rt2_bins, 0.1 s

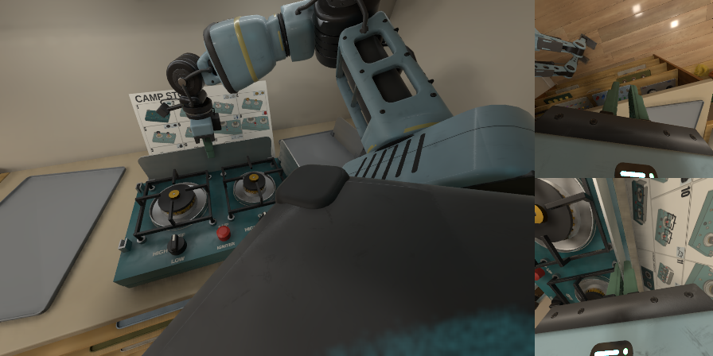R 530 -304 142, 0 1 -100, 79 -61 0, 3. L 370 329 222, 0 0 -100, 92 38 0, 18. Base. Head -54 46. Camera 144 -65 471, 41 -56 -72, -80 -59 0

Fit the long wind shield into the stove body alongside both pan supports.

0 128 128 128 128 128 128 214 128 128 128 128 128 128 214 128 128 128 128 128
